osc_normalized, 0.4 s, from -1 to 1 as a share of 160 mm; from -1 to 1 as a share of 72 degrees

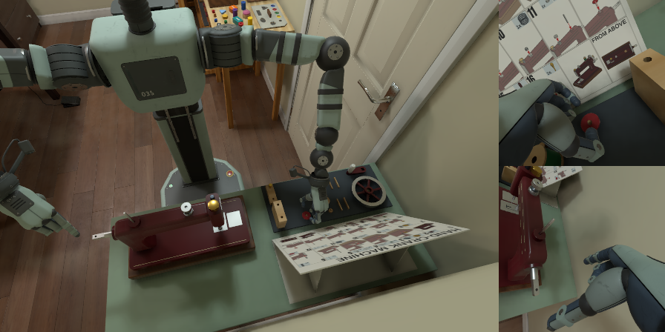R 464 -241 311, -1 0 -100, 75 66 0, 61, tips 13 -10 103, 13 90 104, 5 37 62, -8 34 55. L 484 377 37, 5 -34 -94, -99 -15 0, 25, tips 13 -14 90, 13 -65 91, 5 -37 63, -8 -34 56. Base. Camera 750 115 849, -52 12 -85, 24 97 0

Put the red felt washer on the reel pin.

[0.000, 0.000, 0.000, 0.000, 0.000, 0.000, -0.51, 0.000, 0.000, 0.000, 0.000, 0.000, 0.000, 0.000, 0.000, 0.000, 0.000, 0.000, 0.000, 0.005, -0.016, 0.000, 0.000, 0.000, 0.000, 0.39, 0.000, 0.000, 0.000, 0.000, 0.000, 0.000, 0.000, 0.000, 0.000, 0.000, 0.000, 0.000, 0.000, 0.000, 0.000]
